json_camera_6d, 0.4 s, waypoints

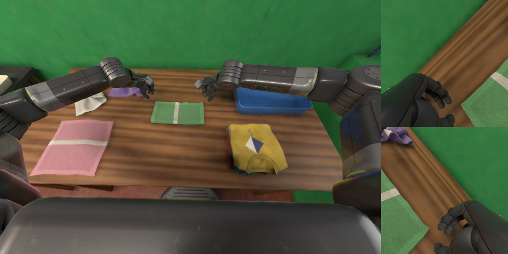R 83 -145 637, 0 51 86, -29 -82 49, 21, tips 15 29 124, 24 65 125, 6 65 125, -10 40 66, -22 39 60. L -198 -156 640, 0 51 86, -23 84 -49, 17, tips 15 -31 124, 23 -63 125, 6 -63 125, -10 -41 65, -21 -39 59. Base. Camera 565, 0 -50 -87
{"right": {"position": [0.083, -0.145, 0.637], "rotation": [-0.957, 0.250, -0.148, -0.291, -0.823, 0.489], "gripper": 0.021, "thumb": [0.015, 0.029, 0.124], "index": [0.024, 0.065, 0.125], "middle": [0.006, 0.065, 0.125], "ring": [-0.010, 0.040, 0.066], "little": [-0.022, 0.039, 0.060]}, "left": {"position": [-0.198, -0.156, 0.640], "rotation": [0.973, 0.197, -0.118, -0.230, 0.839, -0.494], "gripper": 0.017, "thumb": [0.015, -0.031, 0.124], "index": [0.023, -0.063, 0.125], "middle": [0.006, -0.063, 0.125], "ring": [-0.010, -0.041, 0.065], "little": [-0.021, -0.039, 0.059]}, "base": [0.000, 0.000, 0.000]}

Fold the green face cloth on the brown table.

{"right": {"position": [0.049, -0.137, 0.676], "rotation": [-0.987, 0.139, -0.083, -0.162, -0.819, 0.550], "gripper": 0.023, "thumb": [0.015, 0.028, 0.124], "index": [0.024, 0.066, 0.125], "middle": [0.006, 0.066, 0.125], "ring": [-0.011, 0.040, 0.066], "little": [-0.021, 0.038, 0.060]}, "left": {"position": [-0.165, -0.148, 0.679], "rotation": [0.981, 0.169, -0.095, -0.193, 0.816, -0.546], "gripper": 0.022, "thumb": [0.015, -0.028, 0.124], "index": [0.024, -0.065, 0.125], "middle": [0.006, -0.066, 0.125], "ring": [-0.010, -0.041, 0.067], "little": [-0.022, -0.039, 0.060]}, "base": [0.000, 0.000, 0.000]}
